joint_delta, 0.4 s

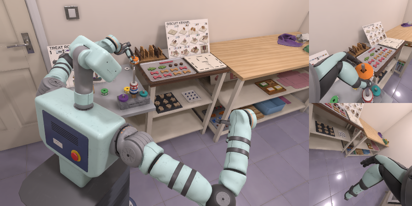R joints -10 83 42 109 110 -90 39, 430 -499 267, 0 0 -100, 100 0 0, 81, tips 13 -10 103, 18 89 104, 3 90 105. L joints 76 58 -33 115 87 -113 143, 584 154 342, 34 -49 -80, -82 -57 0, 31, tips 12 -9 104, 13 -69 105, 5 -37 53. Torso joints 188. Base. Camera -288 -478 942, 67 35 -65, 52 -85 8

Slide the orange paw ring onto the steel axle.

R500500499500499501500500t500500500i500500500 L430487491525418545489485t501494500i500506500m500500501 B500500500
